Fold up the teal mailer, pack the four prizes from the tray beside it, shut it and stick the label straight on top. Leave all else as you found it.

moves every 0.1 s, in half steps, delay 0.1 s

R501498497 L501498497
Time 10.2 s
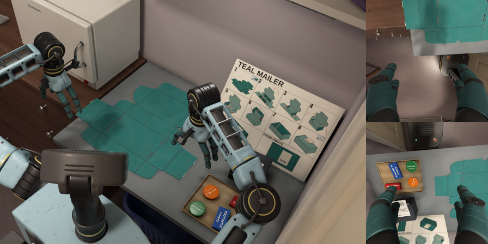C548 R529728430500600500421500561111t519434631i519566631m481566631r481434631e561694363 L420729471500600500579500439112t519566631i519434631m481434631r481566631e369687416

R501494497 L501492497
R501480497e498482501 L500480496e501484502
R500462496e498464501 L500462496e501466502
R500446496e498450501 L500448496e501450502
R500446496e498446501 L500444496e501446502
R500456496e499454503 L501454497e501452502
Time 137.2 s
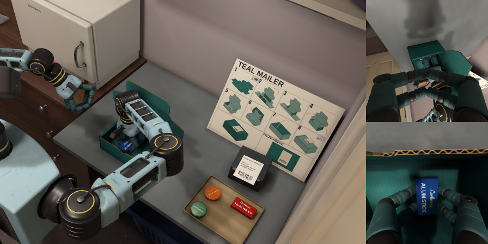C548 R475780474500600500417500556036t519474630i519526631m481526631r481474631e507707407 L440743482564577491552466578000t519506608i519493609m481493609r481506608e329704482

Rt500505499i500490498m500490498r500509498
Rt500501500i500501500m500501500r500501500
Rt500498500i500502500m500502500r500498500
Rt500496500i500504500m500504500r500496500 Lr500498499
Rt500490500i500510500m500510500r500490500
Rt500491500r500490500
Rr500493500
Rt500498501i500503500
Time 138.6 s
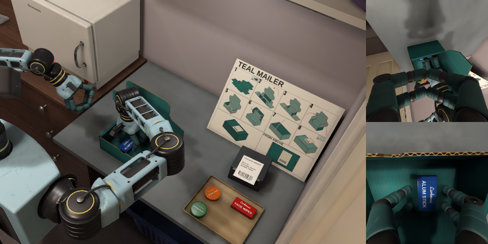C548 R475773474500600500417500556057t519463631i519537631m481537631r481463631e509703406 L441743482564577491552466578000t519506608i519493609m481493609r481506608e329704482

R537394467
R565428442
R588460425 Lt500499500
R602482411
R606492407
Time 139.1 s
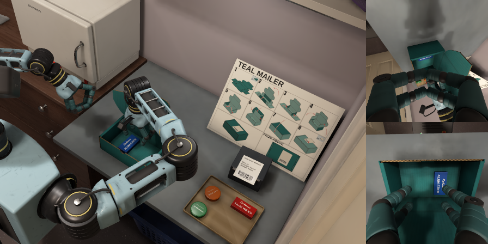C548 R487758463500600501417500556057t519463631i519537631m481537631r481463631e519697393 L440743482564577491552466578000t519506608i519493609m481493609r481506608e329704482

R606494407e553496393 Lr500499499
R606496407e544498393
R607496409e534496395
R612502413
R616508422
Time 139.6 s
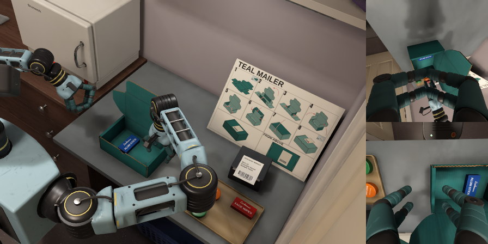C548 R509757445500600501417500556057t519463631i519537631m481537631r481463631e528696370 L441743482564577491552466578000t519506608i519493609m481493609r481506608e329704482

R620512431
R625516438
R627518441
R626520444
R621520447
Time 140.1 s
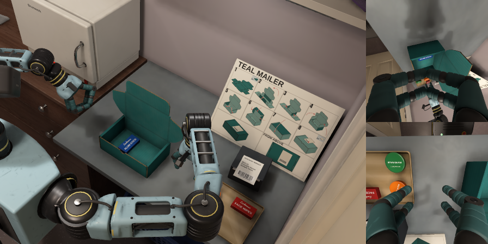C548 R534761432499600500417499556057t519463631i519537631m481537631r481463631e529699356 L441743482564577491552466578000t519506608i519493609m481493609r481506608e329704482

R610518452
R587516460
R556516473
R528512484
hold
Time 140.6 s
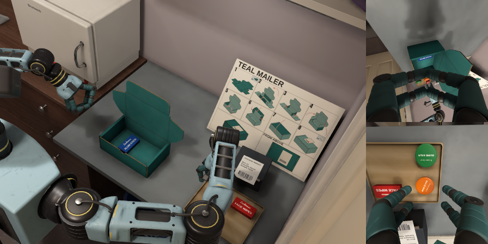C548 R551764425499600500417500556057t519463631i519537631m481537631r481463631e529700352 L441743481563577491552466578000t519506608i519493609m481493609r481506608e329704482

R503502496 Lr500498499
hold
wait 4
R496498500
hold
hold
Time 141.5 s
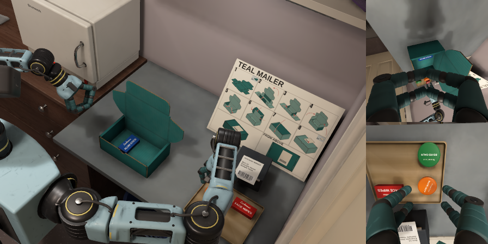C548 R551765425500600500417500556057t519463631i519537631m481537631r481463631e529701352 L441743481564577491552466578000t519506608i519493609m481493609r481506608e329704482

hold
R498530501
R498560501e502508513
R497578499
R499570498
R504546494
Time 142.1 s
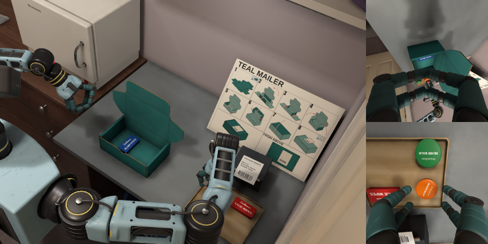C548 R551774425500600499417500556057t519463631i519537631m481537631r481463631e529702354 L441743482563577491552466578000t519506608i519493609m481493609r481506608e329704482

R507526492
R505514493
R502514495
R499512498 Lr500499499
hold
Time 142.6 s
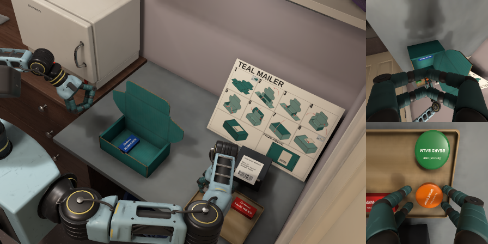C548 R552779424500600500417500556057t519463631i519537631m481537631r481463631e529704354 L441743481564577491552466578000t519506608i519493609m481493609r481506608e329704482

hold
hold
hold
Rt500512500i500488500m500488500r500512500
hold
Rt500502500i500497500m500497500r500503500
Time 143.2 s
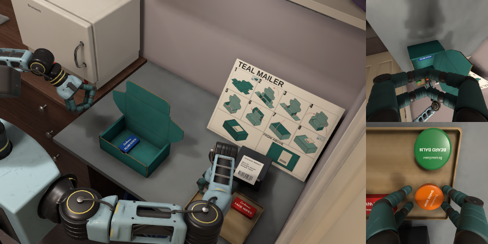C548 R552780424500600500417500556046t519469631i519532631m481532631r481468631e529704354 L441743481564577491552466578000t519506608i519493609m481493609r481506608e329704482

Rt500505498i500491498m500491498r500509498
Rt500510497i500484496m500483496r500516496
Rt500513496i500479494m500479494r500521494 Lr500498499
hold
hold
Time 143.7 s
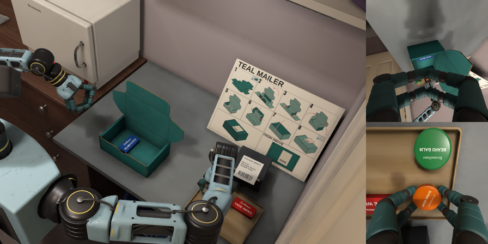C548 R552780424500600500417500556037t519474630i519527631m481527631r481473630e529704354 L441743481564577491552466578000t519506608i519493609m481493609r481506608e329704482

R496466500
R489432501
R464408513
R436404524
R405418539
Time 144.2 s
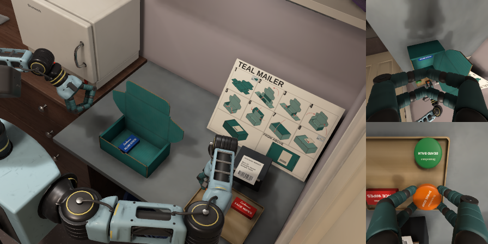C548 R548768426500600500417500556037t519474630i519527631m481527631r481473630e529701352 L441743481563577491552466578000t519506608i519493609m481493609r481506608e329704482

R387436545
R376454551
R368468552e498484556
R367476555e495484569
R367482559e491486579
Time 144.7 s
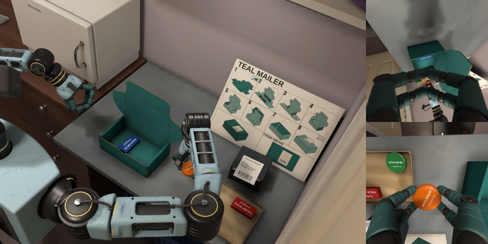C548 R524758437501600500417501556037t519474630i519527631m481527631r481473630e529697360 L441743482563577491552466578000t519506608i519493609m481493609r481506608e329704482

R374488569e485490594
R379492580e478494606
R386496590e467494616
R391502592
R400516588
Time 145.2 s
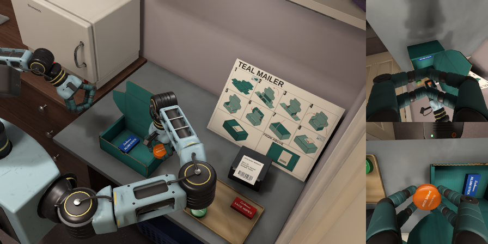C548 R500757453501600499417501556037t519474630i519527631m481527631r481473630e524696381 L441743482563577491552466578000t519506608i519493609m481493609r481506608e329704482

R413536577
R439564554
R466588527
R488596508
R497590499
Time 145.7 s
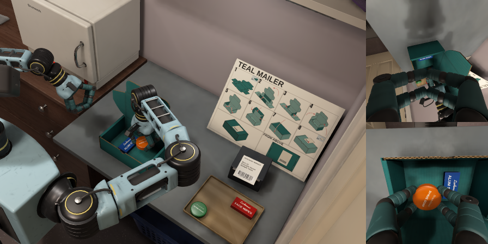C548 R488770464500600499417501556037t519474630i519527631m481527631r481473630e517701395 L440743482564577491552466578000t519506608i519493609m481493609r481506608e329704482

R501570497
R501552497
R501530497
hold
hold
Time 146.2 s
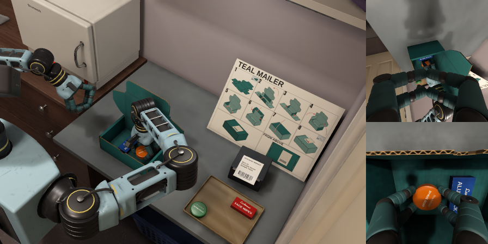C548 R488780464500600499417500556037t519474630i519527631m481527631r481473630e517706396 L440743482564577491552466578000t519506608i519493609m481493609r481506608e329704482

R498500496
hold
hold
R501500497t500505499i500490498m500490498r500510498
Rt500501500i500501500m500501500r500501500
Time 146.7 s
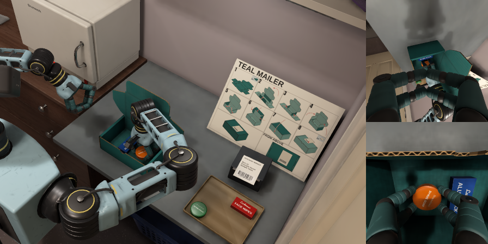C548 R488780464500600500417500556037t519474630i519527631m481527631r481473630e517706396 L441743482564577491552466578000t519506608i519493609m481493609r481506608e329704482

Rt500498500i500502500m500502500r500498500
Rt500496500i500504500m500504500r500496500
Rt500491500i500508500m500508500r500491500
Rt500491500i500509500m500509500r500491500
Rt499494501i500506500m500506500r500494500 Lr500499499
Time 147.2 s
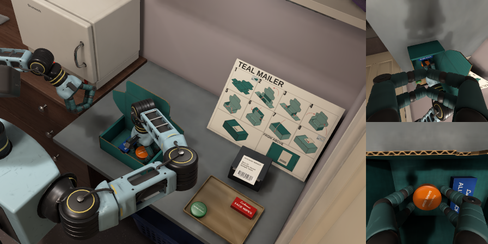C548 R488780464500600500417500556053t519465630i519535631m481535631r481465631e517706396 L441743482564577491552466578000t519506608i519493609m481493609r481506608e329704482

R499498498i500502500
R499474498
R499430498
R507392492
R519376480
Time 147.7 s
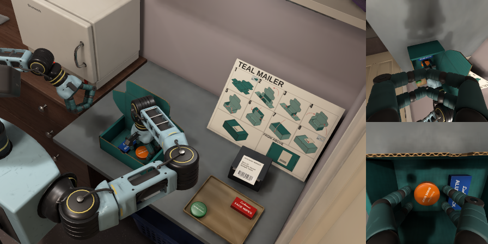C548 R489772464500600500417500556058t518463631i519537631m481537631r481463631e518703395 L441743482564577491552466578000t519506608i519493609m481493609r481506608e329704482

R542394458
R567430432e539462424
R591462412e545482403
R603482400e542488389
R605492394e536498381
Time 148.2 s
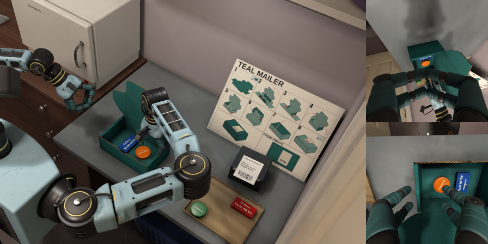C548 R502758452500600501417500556058t518463631i519537631m481537631r481463631e525696379 L441743482564577491552466578000t519506608i519493609m481493609r481506608e329704482

R603502391
R598508389 Lr500498499
R594514386
R593518384
R592522383
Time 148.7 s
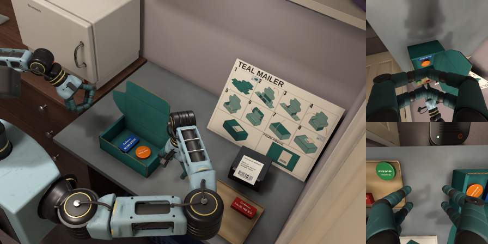C548 R522759430500600501417500556058t518463631i519537631m481537631r481463631e529698353 L441743482564577491552466578000t519506608i519493609m481493609r481506608e329704482

R588522387
R582522394
R565518413
R543516442
R522512467
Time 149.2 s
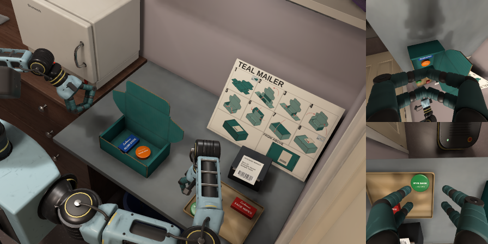C548 R537763410500600501417499556058t518463631i519537631m481537631r481463631e525701334 L441743481564577491552466578000t519506608i519493609m481493609r481506608e329704482

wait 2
Lt500500499
R497500499
hold
R497504499
R501530497 Lt500499500
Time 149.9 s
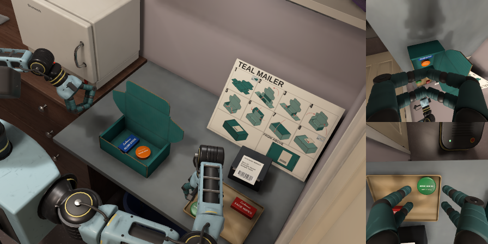C548 R538765409500600500417500556058t518463631i519537631m481537631r481463631e525701334 L441743481564577491552466578000t519506608i519493609m481493609r481506608e329704482

R501560497
R500574496
R502570495
R505546493
R509526491
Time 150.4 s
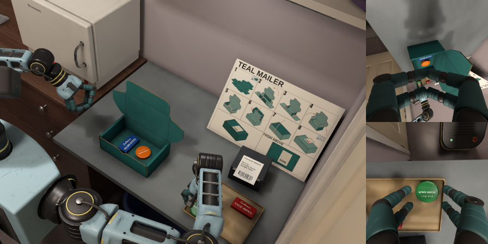C548 R538776408500600499417500556058t518463631i519537631m481537631r481463631e525703335 L441743482563577491552466578000t519506608i519493609m481493609r481506608e329704482

R507516492
R504514494
R501512497
hold
hold
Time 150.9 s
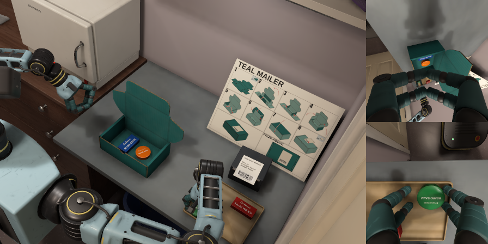C548 R540780407500600500417500556058t518463631i519537631m481537631r481463631e525704335 L441743481564577491552466578000t519506608i519493609m481493609r481506608e329704482

hold
hold
Rt500512500i500488500m500488500r500512500 Lt500499500
hold
Rt500501500i500498500m500498500r500502500
Rt500504499i500493499m500493499r500507499
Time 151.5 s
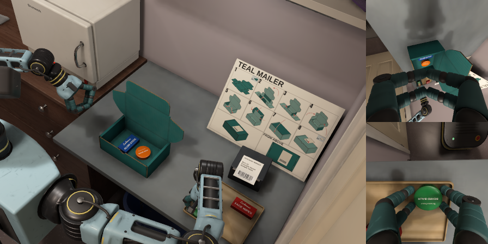C548 R540780407500600500417500556041t518472631i519529631m481529631r481471631e525704335 L441743481563577491552466578000t519506608i519493609m481493609r481506608e329704482

Rt500509498i500485497m500485497r500515497
Rt500514496i500479494m500479494r500521494
hold
hold
hold
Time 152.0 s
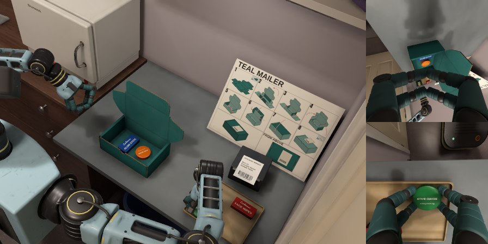C548 R540780407500600500417500556037t518473630i519527631m481527631r481473630e525704335 L441743481564577491552466578000t519506608i519493609m481493609r481506608e329704482

hold
R496466500
R492434506
R476410525e505480511
R458408547e511478532
R439420571e516476561
R425436589e517480583
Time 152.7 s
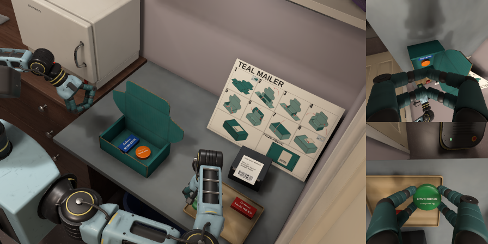C548 R536767412500600500417500556037t518473630i519527631m481527631r481473630e526701338 L441743481564577491552466578000t519506608i519493609m481493609r481506608e329703482

R416454598e517484596
R411468600e512484608
R410476603e505486613
R408482604e497486619
R405486603e489490621
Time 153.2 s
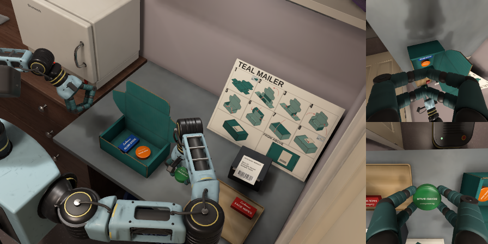C548 R520759432501600499417501556037t518473630i519527631m481527631r481473630e529697359 L441743482563577491552466578000t519506608i519493609m481493609r481506608e329704482

R402490600e481492618
R400494597e472494618
R398498593e464498615
R397506591e454498613
R402518587
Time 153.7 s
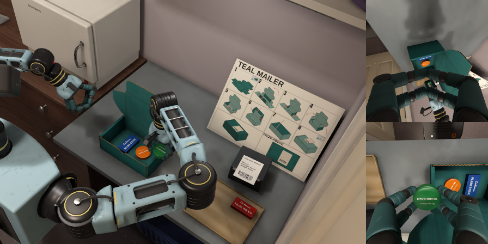C548 R500757453500600499417501556037t518473630i519527631m481527631r481473630e523696384 L441743482564577491552466578000t519506608i519493609m481493609r481506608e329703482

R427546566
R455570541
R479584517
R493580503
R499566498
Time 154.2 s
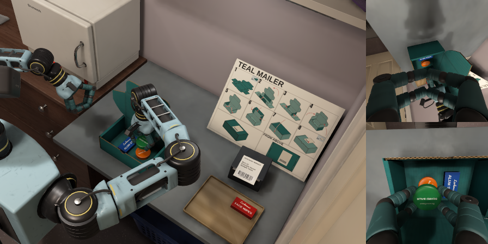C548 R488768464500600499417501556037t518473630i519527631m481527631r481473630e517701395 L440743482564577491552466578000t519506608i519493609m481493609r481506608e329704482

R502550495
R501528497
R501514497
hold
hold
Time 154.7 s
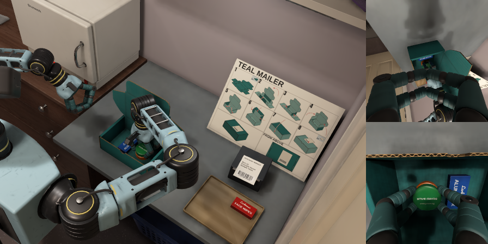C548 R488776464500600500417500556037t518473630i519527631m481527631r481473630e517704396 L440743482564577491552466578000t519506608i519493609m481493609r481506608e329704482

hold
hold
hold
R503500496
hold
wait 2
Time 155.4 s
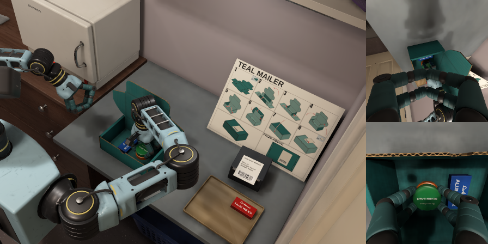C548 R489776464500600500417500556037t518473630i519527631m481527631r481473630e517704395 L441743482564577491552466578000t519506608i519493609m481493609r481506608e329704482

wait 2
Rt500508499i500484496m500485496r500516496
Rt500503500i500494499m500494499r500506499
Rt500499500i500501500m500501500r500499500
Rt500497500i500503500m500503500r500497500
Rt500496500i500505500m500505500r500496500
Rt500492500i500508500m500508500r500493500
Rt500494500m500506500
Ri500504500
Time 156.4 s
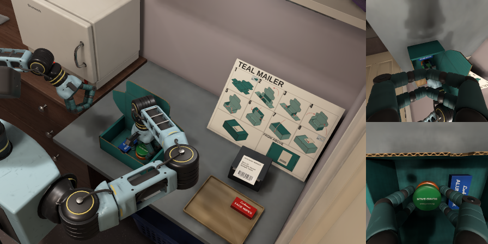C548 R489777464500600500417500556051t519466631i519534631m481534631r481467631e517704395 L441743482564577491552466578000t519506608i519493609m481493609r481506608e329704482

R498494496
R499460498
R502420495
R517398481500492500500
R537402462500482500500
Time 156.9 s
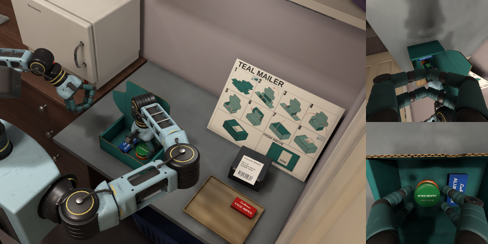C548 R489769464500600500417500556055t519464631i519536631m481536631r481464631e518700393 L441743482564577491552466578000t519506608i519493609m481493609r481506608e329704482

R564430438500470500500
R584460420498462501500
R596480408498456501500
R600490403498454501500
R604494408498450501500e528500396
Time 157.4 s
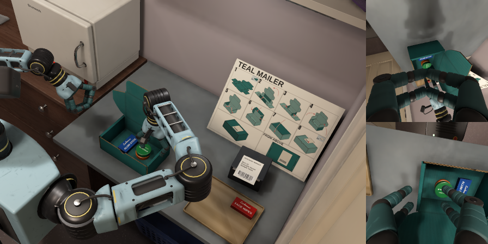C548 R503758451500600501407500536055t519464631i519536631m481536631r481464631e526697375 L441743482564577491552466578000t519506608i519493609m481493609r481506608e329704482

R608494415497448499500e519498405 Lr500499500
R613496421497444499500
R618498426499442498500 Lr500499499
R619498430499442498500
R619498430499440498500
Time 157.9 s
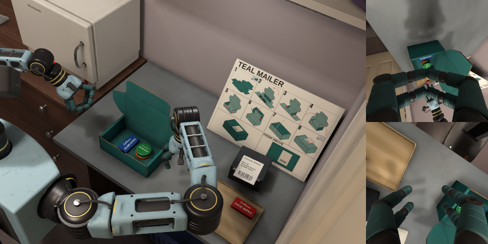C548 R525757434500600500400500499055t519464631i519536631m481536631r481464631e529697356 L441743482564577491552466578000t519506608i519493609m481493609r481506608e329704482

R619496430499440498500
R620496431499440498500
R620496431499442498500
R618498432499442498500
R618502432499440498500
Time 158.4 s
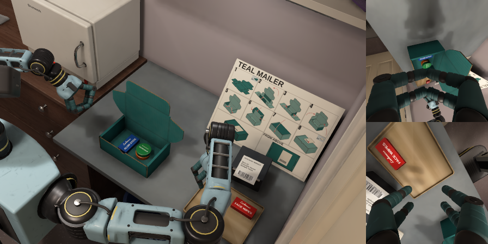C548 R550756421499600500409500458055t519464631i519536631m481536631r481464631e528699346 L441743481564577491552466578000t519506608i519493609m481493609r481506608e329704482

R617508433499438498500
R610522438499436498500
R598536446499438498500e501504511 Lr500498499e501500502
R570540462501452497500
R542532477501470497500
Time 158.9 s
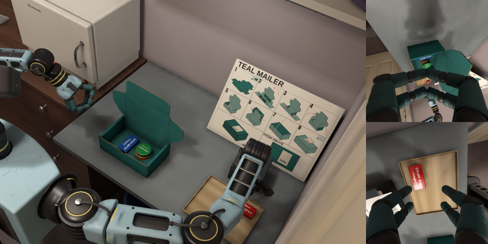C548 R572760408499600500435499424055t519464631i519536631m481536631r481464631e528700346 L441743481564577491552466578000t519506608i519493609m481493609r481506608e329704482

R517518490
R505508496
R499502498499498498500
hold
hold
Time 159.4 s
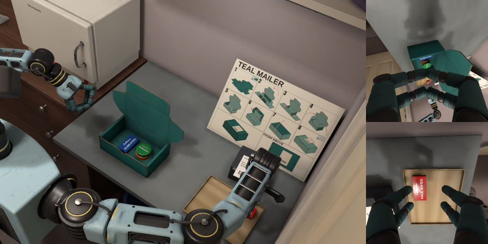C548 R576764406500600500443499418055t519464631i519536631m481536631r481464631e528700347 L441743481563577491552466578000t519506608i519493609m481493609r481506608e329704482

hold
hold
hold
R496496500
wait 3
R496504500t500495500i500505500m500505500r500495500
R494510501502500499500t500483500i500517500m500517500r500483500
R494516501
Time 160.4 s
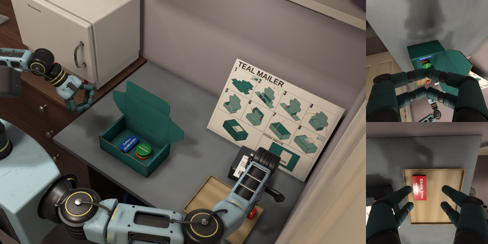C548 R575764406500600500443500418061t519461631i519538631m481539631r481462631e528701346 L441743481563577491552466578000t519506608i519493609m481493609r481506608e329704482

R496518500r500488500
R497518499
R497520499
R497520499
R497520499
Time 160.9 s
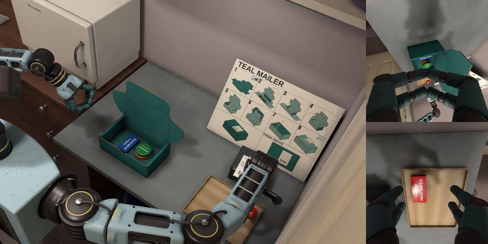C548 R575768407500600500443500418089t519447631i519552631m481553631r481447631e528702347 L441743481563577491552466578000t519506608i519493609m481493609r481506608e329704482

R497520499
R497520499
R497520499
R497520499
R497518499
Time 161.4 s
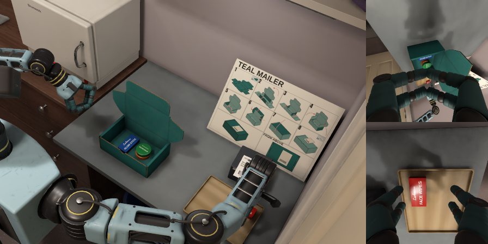C548 R575773407500600500443500418089t519447631i519553631m481553631r481447631e528703347 L441743481563577491552466578000t519506608i519493609m481493609r481506608e329704482

R499518498
R499520498
R497524499
R497522499
R497520499
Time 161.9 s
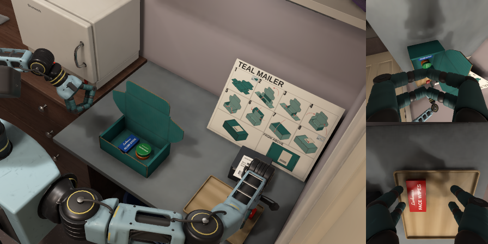C548 R575777407500600500443500418089t519447631i519553631m481553631r481447631e528704348 L441743481563577491552466578000t519506608i519493609m481493609r481506608e329704482

R497514499
R497510499
hold
R499502498
hold
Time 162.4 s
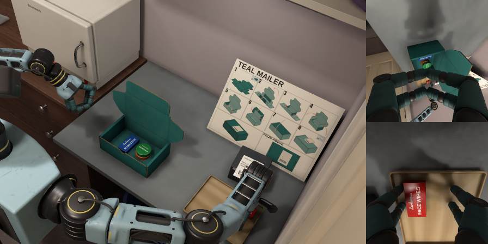C548 R575780407500600500443500418089t519447631i519553631m481553631r481447631e528705349 L441743481563577491552466578000t519506608i519493609m481493609r481506608e329704482

hold
hold
Rt500507500i500494500m500494500r500506500
Rt500513500i500487500m500488500r500512500
Rt500513500m500488500r500512500
Rt500513500i500488500m500488500r500512500
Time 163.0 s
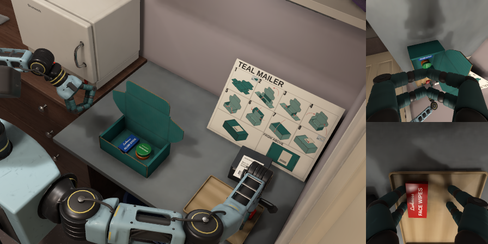C548 R575780407500600500443500418068t519459631i519543631m481544631r481456631e528705349 L441743481563577491552466578000t519506608i519493609m481493609r481506608e329704482

Rt500513500i500488500m500488500r500512500
Rt500512500i500488500m500488500r500512500
Rt500512500i500488500m500488500r500512500
Rt500505500i500489500m500489500r500512500
Rt500504500i500495500m500495500r500505500
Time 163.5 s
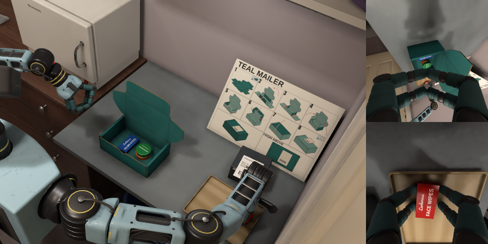C548 R575780407500600500443500418037t519475631i519529631m481527631r481472631e528705349 L441743481563577491552466578000t519506608i519493609m481493609r481506608e329704482

Rt500501500i500499500r500501500
Rt500506499i500491498m500493498r500509498
Rt500510497i500483495m500485496r500517495
R497498499t500514496i500477493m500480494r500522493
Rt500513496i500478493
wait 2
R496466500500502500500
R488436503500506500500
